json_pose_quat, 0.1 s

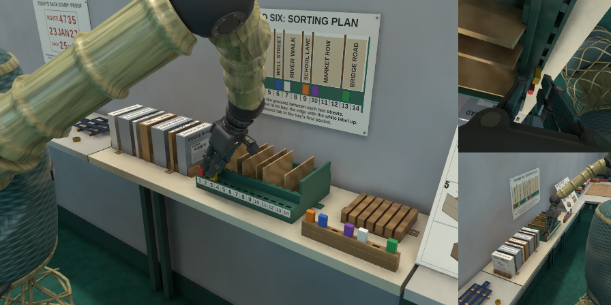R 595 41 82, -27 43 -86, -86 -52 1, 21. Base. Camera 294 -976 585, 30 87 -40, 94 -33 -3
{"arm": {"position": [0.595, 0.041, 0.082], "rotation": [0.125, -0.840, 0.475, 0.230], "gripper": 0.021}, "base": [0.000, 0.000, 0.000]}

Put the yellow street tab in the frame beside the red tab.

{"arm": {"rotation": [0.125, -0.841, 0.475, 0.228], "gripper": 0.026}}
